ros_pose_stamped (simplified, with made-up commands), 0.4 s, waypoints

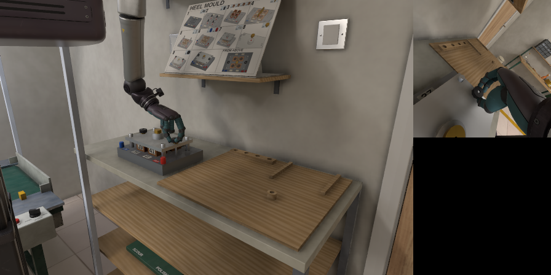R 440 231 103, 7 -17 -98, 44 -88 18, 18, tips 10 31 123, 23 67 125, 6 61 123, -10 43 56, -22 42 51. Base. Camera -9 -557 380, 58 76 -29, 80 -60 -1
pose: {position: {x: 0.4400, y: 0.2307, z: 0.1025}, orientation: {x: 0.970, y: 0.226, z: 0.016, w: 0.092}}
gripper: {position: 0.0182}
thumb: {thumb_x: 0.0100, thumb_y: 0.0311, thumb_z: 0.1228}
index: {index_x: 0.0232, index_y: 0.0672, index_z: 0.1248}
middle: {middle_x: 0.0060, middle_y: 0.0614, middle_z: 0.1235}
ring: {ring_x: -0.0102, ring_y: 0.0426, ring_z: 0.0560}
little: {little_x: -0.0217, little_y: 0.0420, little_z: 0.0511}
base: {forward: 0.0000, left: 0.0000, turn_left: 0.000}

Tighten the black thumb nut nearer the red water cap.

pose: {position: {x: 0.4442, y: 0.2333, z: 0.1037}, orientation: {x: 0.970, y: 0.224, z: 0.021, w: 0.090}}
gripper: {position: 0.0210}
thumb: {thumb_x: 0.0101, thumb_y: 0.0284, thumb_z: 0.1227}
index: {index_x: 0.0234, index_y: 0.0693, index_z: 0.1248}
middle: {middle_x: 0.0062, middle_y: 0.0636, middle_z: 0.1234}
ring: {ring_x: -0.0104, ring_y: 0.0428, ring_z: 0.0558}
little: {little_x: -0.0210, little_y: 0.0412, little_z: 0.0510}
base: {forward: 0.0001, left: 0.0000, turn_left: 0.000}
